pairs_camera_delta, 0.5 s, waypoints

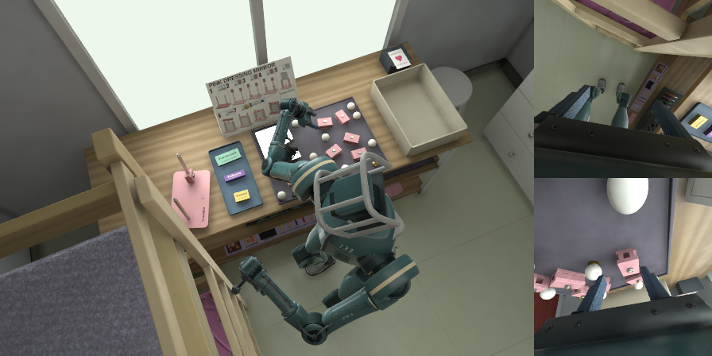R 233 -277 1996, 66 23 72, -12 -91 40, 60. L -41 384 1562, 6 41 91, -53 -76 37, 110. Base. Camera 1800, -6 -41 -91

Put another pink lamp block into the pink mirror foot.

R: position x=+32 y=-16 z=+8 rotation rx=-0.1 ry=+6.7 rz=-2.9 | L: position x=+0 y=+0 z=+0 | base forward=+0 left=+0 turn_left=+0.0
